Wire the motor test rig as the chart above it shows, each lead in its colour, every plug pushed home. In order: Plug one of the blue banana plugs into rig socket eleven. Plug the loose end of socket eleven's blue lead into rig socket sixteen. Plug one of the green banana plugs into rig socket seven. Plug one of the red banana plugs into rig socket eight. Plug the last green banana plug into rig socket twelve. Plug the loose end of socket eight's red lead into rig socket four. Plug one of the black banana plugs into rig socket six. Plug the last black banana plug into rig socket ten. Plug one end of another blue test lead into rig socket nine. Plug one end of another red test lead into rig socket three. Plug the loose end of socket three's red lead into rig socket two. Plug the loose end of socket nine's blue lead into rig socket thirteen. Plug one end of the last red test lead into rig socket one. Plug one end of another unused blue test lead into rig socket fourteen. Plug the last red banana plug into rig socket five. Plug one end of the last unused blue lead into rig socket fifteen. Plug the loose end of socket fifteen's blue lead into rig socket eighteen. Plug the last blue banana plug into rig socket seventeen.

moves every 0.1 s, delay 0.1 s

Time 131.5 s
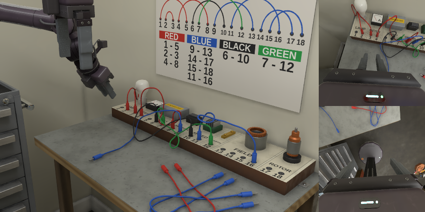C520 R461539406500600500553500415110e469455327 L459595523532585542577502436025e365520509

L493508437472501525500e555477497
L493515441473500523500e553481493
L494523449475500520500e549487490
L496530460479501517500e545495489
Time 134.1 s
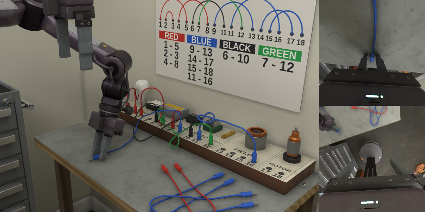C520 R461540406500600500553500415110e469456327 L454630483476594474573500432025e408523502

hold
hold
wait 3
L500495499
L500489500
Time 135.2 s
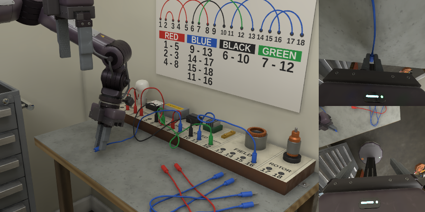C520 R461540406500600500553500415110e469456327 L456621484480595476572498431012e405519503

L532448508507506481500
L537450508509507478500
L547457505512507475500
L557465499514508472500
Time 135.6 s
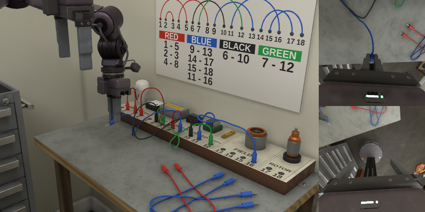C520 R461540406500600500553500415110e469456327 L470600488506599487564486424012e395508505

L564476494516509470500
L569486490517509469500e513503497
L570494486518508469500
L569499485519507470500
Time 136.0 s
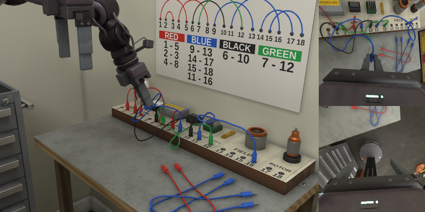C520 R461540406500600500553500415110e469456327 L497588486547588506546481413012e396506505

L566502486520506472500
L562506487519505474500e541522484
L553516488516503478500e543524479
L543526491513502482500e539531477
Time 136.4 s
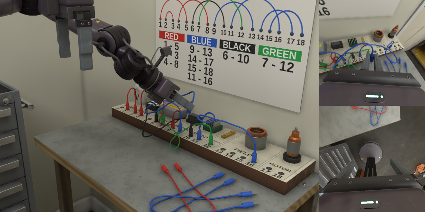C520 R461540406500600500553500415110e469456327 L527589480579557521531491405012e411514500

L529535494510502488500e528541480
L517540496506501493500e520542482
L511536499503501496500e514538484
L510529501e509531486
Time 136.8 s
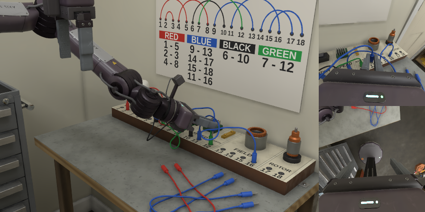C520 R462540406500600500553500415110e468456327 L541602478589538526529500404012e424529492

L510518502
L511506503
L509500502
L505499501
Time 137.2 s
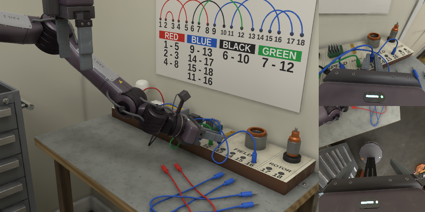C520 R461540406500600500553500415110e469456327 L546611479590536526528500404012e427537487

hold
hold
hold
hold
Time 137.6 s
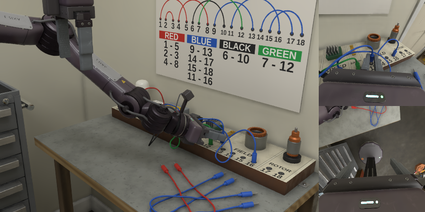C520 R461540406500600500553500415110e469456327 L548611479589536526528500404012e428538486

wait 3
L499499500
hold
hold
L500500500501499497500
L500501500501499495500
L501503500
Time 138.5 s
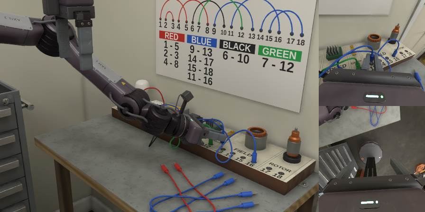C520 R461540406500600500553500415110e469456327 L548611480590534527528500404012e428538486

L503504501
L502507500
L499508499
hold
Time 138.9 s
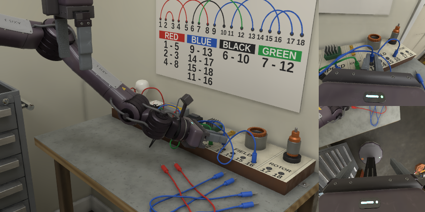C520 R461539406500600500553500415110e469456327 L549612480591532527529500404012e429541484

L500505501
hold
hold
L499503500501500499500
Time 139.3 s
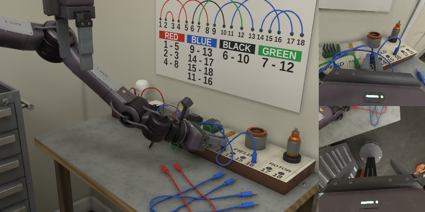C520 R462540406500600500553500415110e469456327 L549615480591533527528500404012e429542483

L499506500
L499509500
L499512500
L500515500e499514494
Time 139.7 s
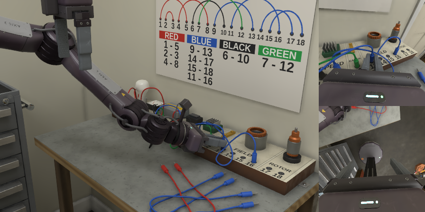C520 R461539406500600500553500415110e469456327 L549615480591530527529500404012e429543482

L499515500e496515496
hold
hold
hold
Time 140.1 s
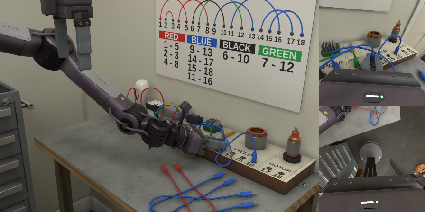C520 R461539406500600500553500415110e469456327 L549616480592529527529500404012e429547481

L499507500500500502500
L499502500500500500510
L499500500
hold
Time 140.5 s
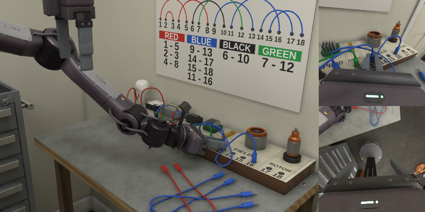C520 R462540406500600500553500415110e469456327 L549616480592529527529499404012e428547482

hold
hold
hold
hold
